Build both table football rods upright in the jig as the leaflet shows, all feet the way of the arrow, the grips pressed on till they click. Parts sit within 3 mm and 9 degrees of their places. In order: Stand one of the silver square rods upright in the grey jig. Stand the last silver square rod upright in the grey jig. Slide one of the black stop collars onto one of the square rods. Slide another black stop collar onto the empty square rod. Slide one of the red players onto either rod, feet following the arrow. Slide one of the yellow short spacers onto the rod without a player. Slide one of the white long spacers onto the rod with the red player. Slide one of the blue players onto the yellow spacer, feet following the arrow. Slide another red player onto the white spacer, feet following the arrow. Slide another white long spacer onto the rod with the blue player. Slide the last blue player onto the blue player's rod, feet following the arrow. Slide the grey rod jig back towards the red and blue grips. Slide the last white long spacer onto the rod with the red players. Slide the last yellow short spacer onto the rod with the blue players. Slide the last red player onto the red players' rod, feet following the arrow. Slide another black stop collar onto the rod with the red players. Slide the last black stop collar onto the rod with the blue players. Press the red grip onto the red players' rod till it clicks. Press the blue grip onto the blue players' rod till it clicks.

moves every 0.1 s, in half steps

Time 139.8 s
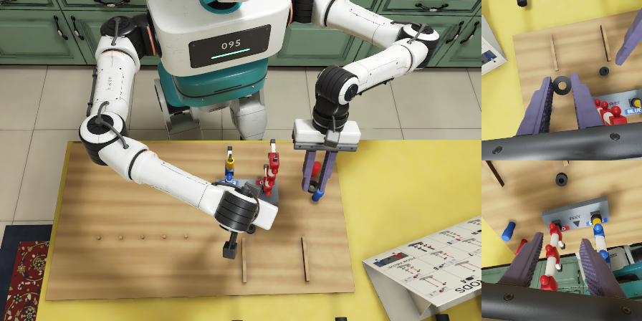C563 R524722334519590540410500543055e448668348 L556705340499591459400500502027e614667411

R509606485507514497500 L429458570
R511608491503512497500 L429464568
R511608495501510497488 L433472562
R510606498500508500500 L447486550
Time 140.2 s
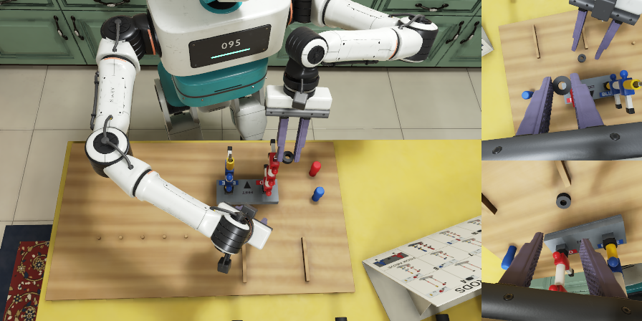C563 R526746333524588541414500551053e447681346 L541698354499591459400500502027e609659408

R508602499 L464500534
R506588500497502499500 L482514518
R502568499 L492522508
R499538498 L498524501
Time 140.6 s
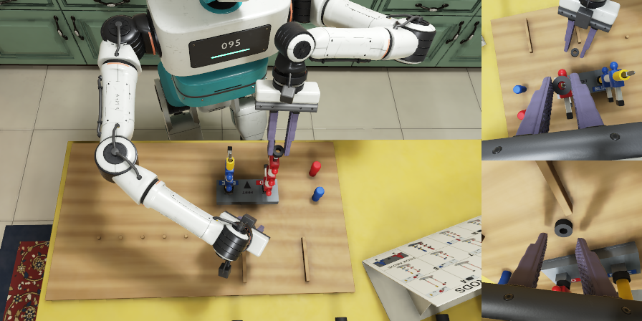C563 R527763333524588540415500552043e449691347 L538701358499592460400500502027e607659407

R499512498500500500500 L502522499
hold
L500504500
hold
hold
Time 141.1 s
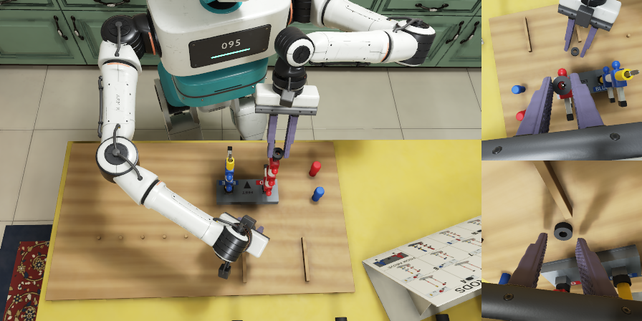C563 R527764333524588540415500552043e449691347 L538703358499592460400500502027e608660407

R500514500 L500510500
R500526500 L500520500
R501522502 L499526498
L499528498
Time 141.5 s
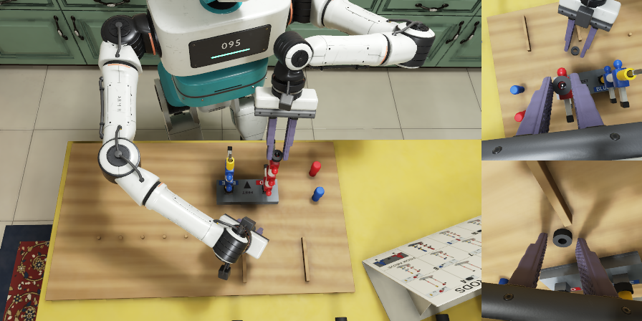C563 R527768333524588540415500552043e450693347 L538707358499592460400500502027e608662407

L500524500
R500500500 L500516500
hold
hold
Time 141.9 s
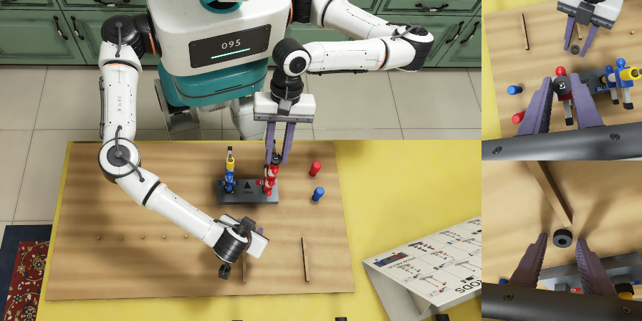C563 R527768333524588540415500552043e450693347 L538711358499592460400500502027e609664406

R500500500500500500460 L501500502500500500517
R500500500500500500460
R500500500500500500460
hold
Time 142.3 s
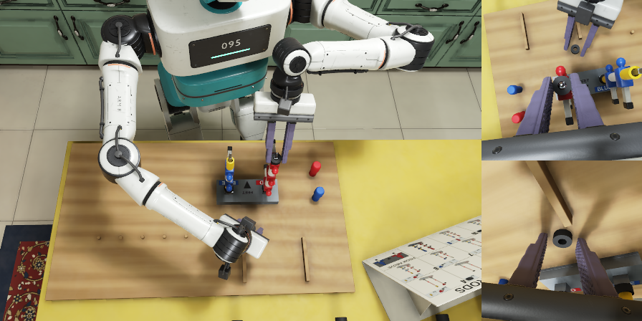C563 R527768333524588540415500552043e450693347 L538711358499591460400500502027e609664406

hold
hold
R500500500500500500466
hold
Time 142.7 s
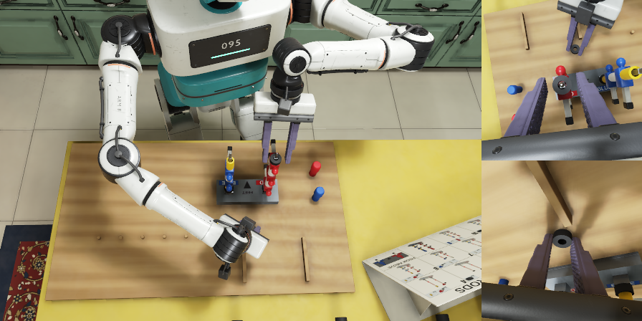C563 R527768333524588540415500552027e450693347 L538711358499592460400500502044e609664406

hold
hold
R500496500 L500496500
R500470500 L500476511
R500444500 L500454522
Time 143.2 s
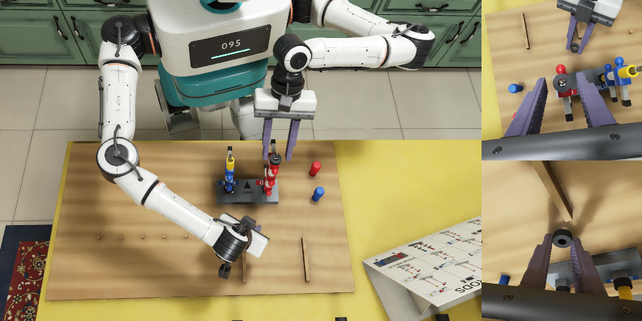C563 R527765333524588540415500552027e449692347 L538709359499592460400500502044e609663407

R500432500 L502442525
R500436500 L501446523
R500460500 L499468513
hold
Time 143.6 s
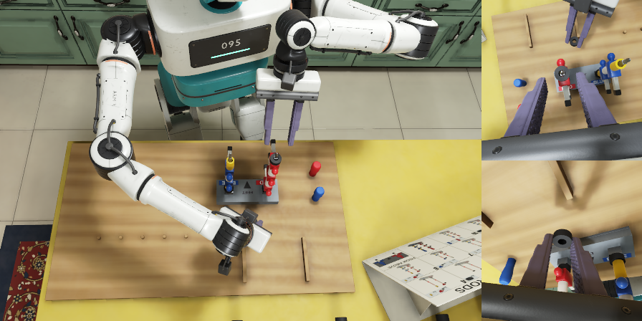C563 R527753333524588540415500552027e448686347 L538698363499591459400500502044e609657409

hold
hold
R496474510500498500500 L516496507502504499509
R492444518500496500500 L532494510502510499500
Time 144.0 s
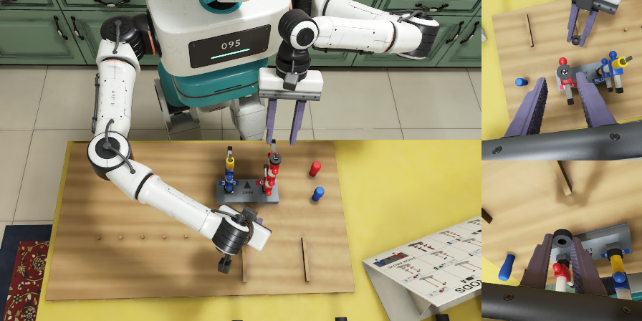C563 R526749334524588540414500551027e447685346 L540697364498592460400500504044e610658409

R492416523500494500500 L547502515502512499500
R491400525500494500500e486446502 L555516518504514500500
R493392525e493440503 L560536519504514500500
R492392523503498501500 L559550517504512498500
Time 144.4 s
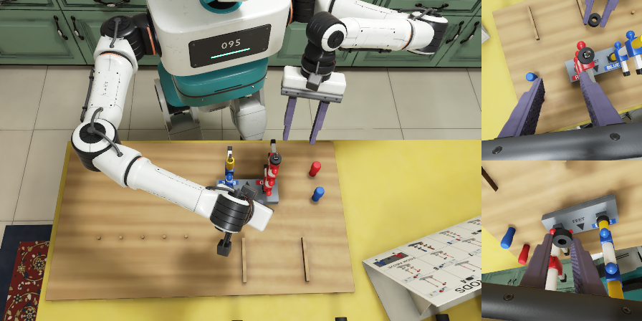C563 R525727339523589540413501549027e443674347 L552703368494593463401500515053e620664419

R490394524 L554560517504508498500
R483396527 L547566515502508499500
R474402537500502500500 L542570513500506500500e533542554
R466410549500504500500 L539574510500506500500e526536552
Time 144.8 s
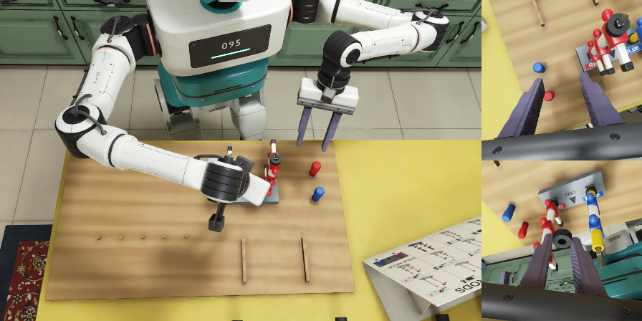C563 R520705346523589540413501550027e439663349 L562718371492593464402499520053e629675430

R459428558502504499500 L534576510500506500500
R453452560503504501500 L532576510500506500500
R462482550 L530576509500506500500
R474508537 L528578506499504498500
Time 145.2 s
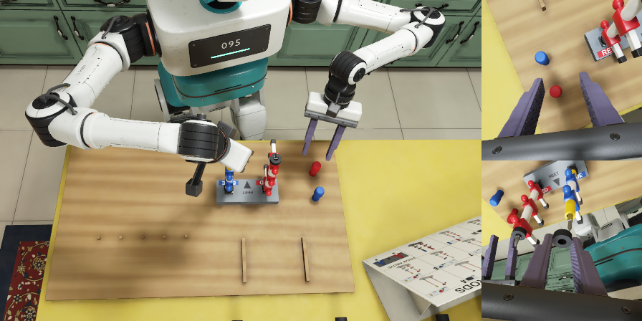C563 R512697358524589540414500552027e428659352 L569735373490593465403500525053e634683441

R488522518 L526578506499504498500
R496526506 L522572506498504501500
R500526500500502500500 L518560506498504501500
R500522500 L515546505
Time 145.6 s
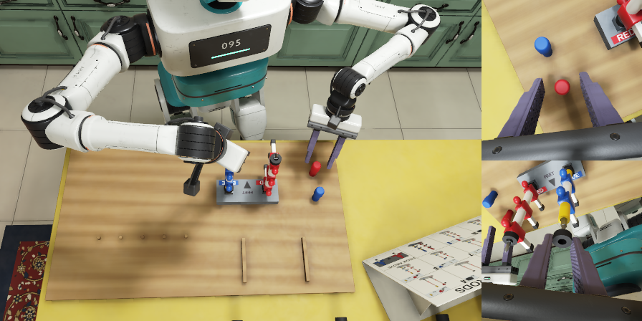C563 R511702360524588540415500552027e424661352 L574749374490593464404500528053e635689449

R499514498 L507524501500502500500
hold
R500500500
hold
R500500500 L500502500500500500488
R500510500 L500518500
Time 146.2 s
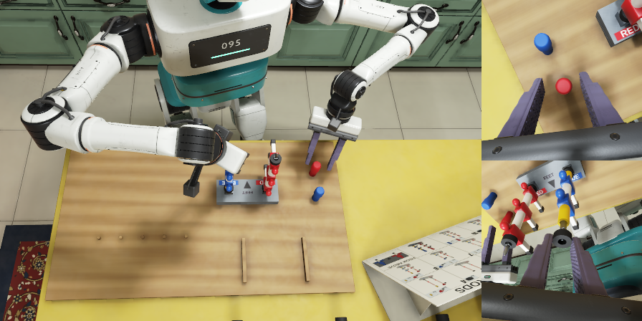C563 R511703360524588540415500552027e424662352 L574751374489593464404500529053e635690451

R500520500 L500534500
R500526500 L498544501
R500528500 L498548501
R500524500 L500538500e500506500
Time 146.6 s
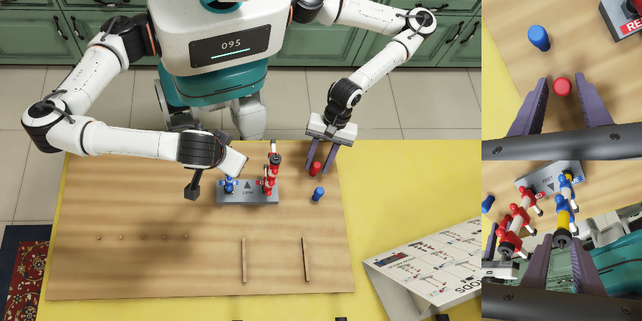C563 R511708360524588540415500552027e423664352 L574760374489593464404500529041e635694451

R500516500 L500524500
R500508500 L500512500
L500504500
hold
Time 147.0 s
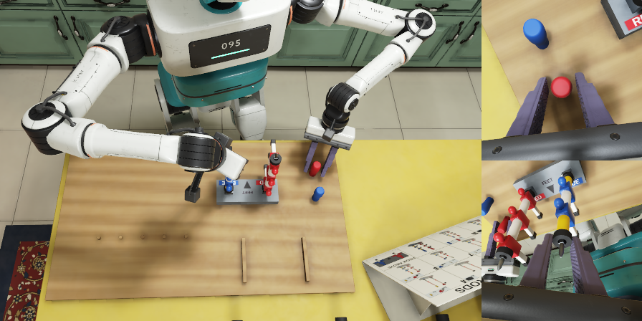C563 R511710360525588540415500552027e423665352 L574764374489593464404500529041e635694451

R500500500500500500517 L500500500500500500460
hold
hold
hold
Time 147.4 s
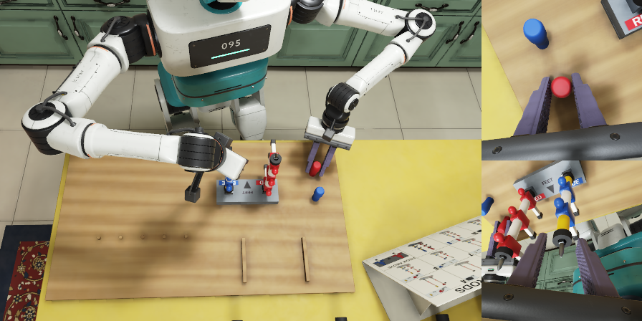C563 R511710360525588540415500552044e423665352 L574764374489593464404500529026e635694451

hold
hold
R499496498 L500494500
R494478490 L500470500
R487456479 L502444499
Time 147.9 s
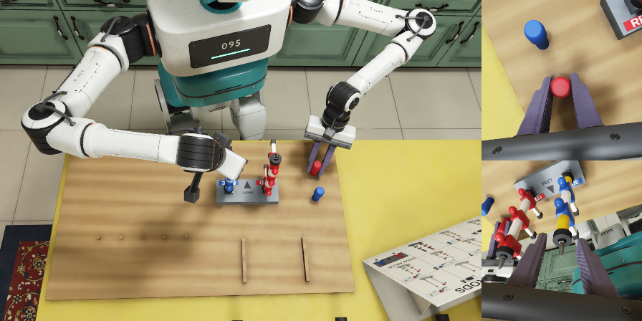C563 R510708359525588540415500552044e423665352 L574761374489593464404500529026e635693451

R486444476 L500432500
R486448477 L500436500
R492470486 L500462500
R498490494 L500488500
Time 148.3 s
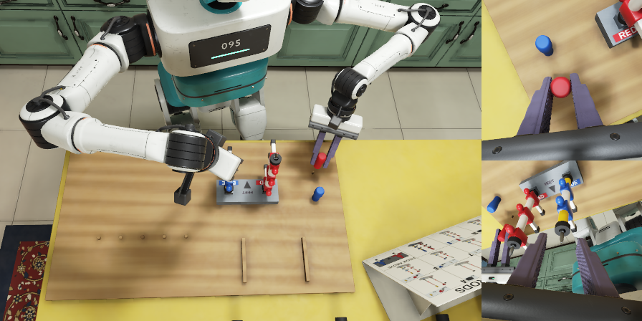C563 R507698354525588540415500552044e424661353 L574749374489593464404500529026e635689451

R500498500
hold
R499496498 L497496499
R490478487502504499500 L492474497
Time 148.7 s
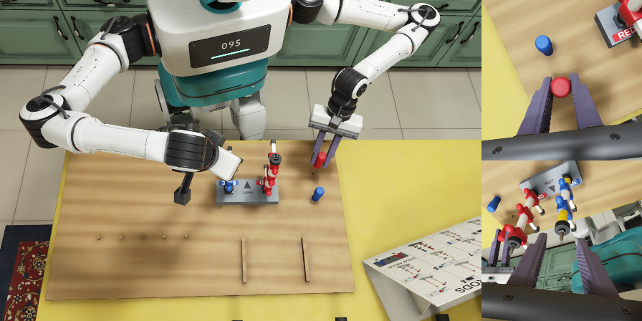C563 R507698354525588540415500552044e424661353 L574748374489593464404500529026e635689450

R484458476502510499500 L484444492500502500500
R479448470502514499500 L475418487
R480450472503514497500e497488503 L469404482500502500500e489460448
R487470484e494484507 L463400478500502500500e484452440
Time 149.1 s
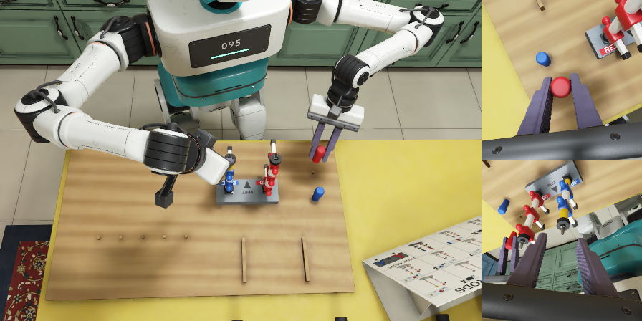C563 R503688348529587539420500560044e422658354 L569732371489593464405500530026e634683442

R496490495 L456400477
L451404475
L443410472
L436414470
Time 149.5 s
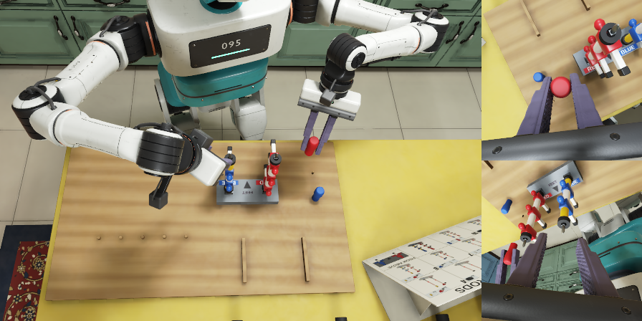C563 R503686347530587539420500560044e422656355 L558711366489593465405500530026e627673427

L431420470500498500500
L429430469
L429442471498498501500
L441464477498498501500
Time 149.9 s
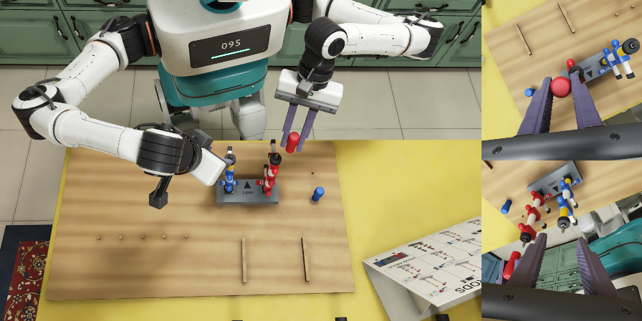C563 R503686347530587539420500560044e422656355 L543695359489593465404500529026e613661412

L459488484
L479510491
L494522496
L500524500
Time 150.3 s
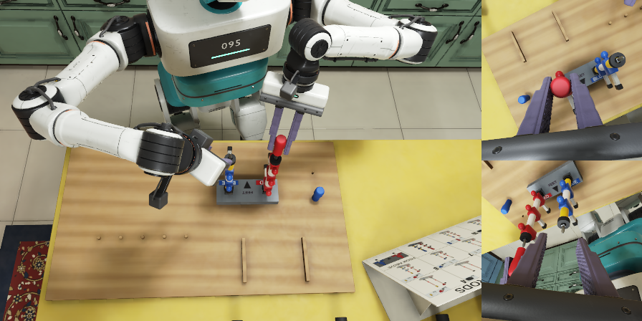C563 R503686347530587539420500560044e422656355 L537696357489593464404500528026e609660408

L500522500
L500514500
hold
hold
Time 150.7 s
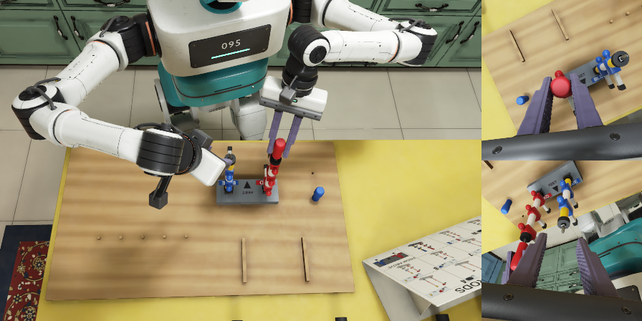C563 R503686347530587539420500560044e422656355 L537699357489593464404500528026e610662408

L500506500
L500512500e503500503
L500516500
L500516500
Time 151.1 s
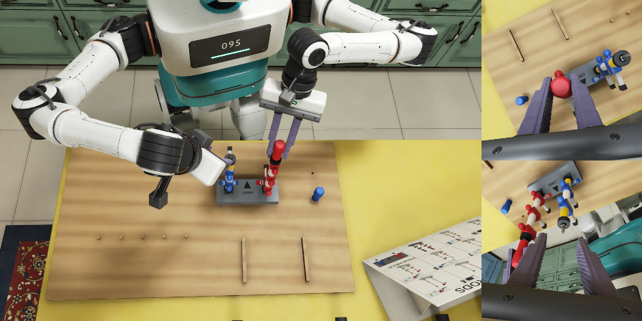C563 R503686347530587539420500560044e422656355 L537701357489593464404500528026e610662408

L501516502
L500516500
L500522500
L503528501
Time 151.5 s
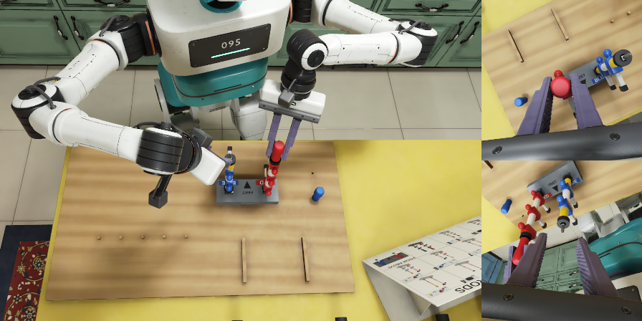C563 R503686348530587539420500560044e422656355 L537702357489592463404500528026e611663409

hold
hold
L500528500
hold
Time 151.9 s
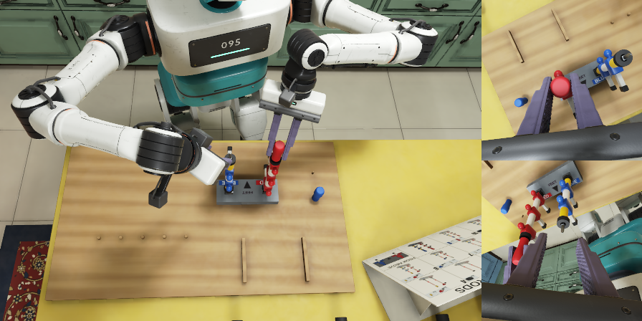C563 R503686348530587539420501560044e422656355 L537702357489592462404500528026e611663409

L501526502
L503520501
L503512501
L501504502
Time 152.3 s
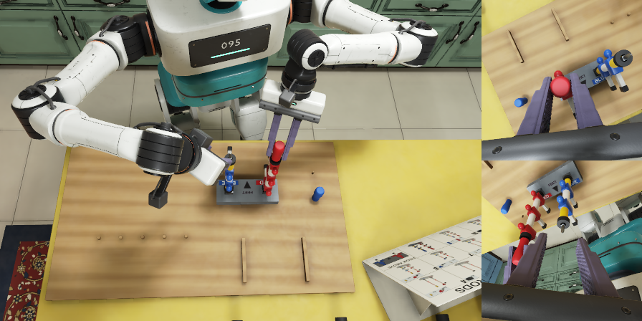C563 R503686348530587539420500560044e422656355 L537702357489592463404500528026e611663409

L501498502504500498517
hold
hold
L500498500
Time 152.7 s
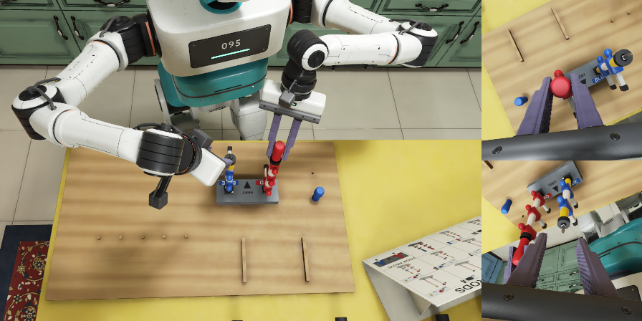C563 R503686347530587539420500560044e422656355 L537702357489592464404500528036e611663409

hold
hold
hold
hold
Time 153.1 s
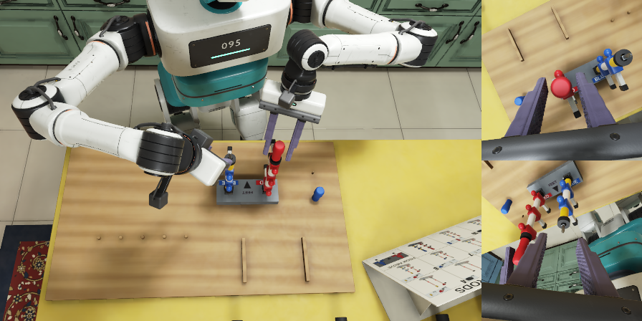C563 R503686347530587539420500560044e422656355 L537702357489593464404500528043e611663408

L502474510
L506450519500500500510
L508438525
L509442527
